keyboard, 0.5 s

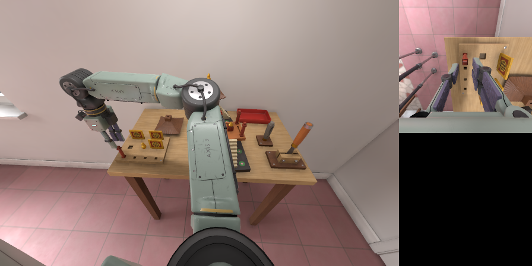R -347 423 402, 1 100 0, 6 0 100, 29. Base. Camera 547, 0 68 73, 100 0 0

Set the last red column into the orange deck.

> a2 f9
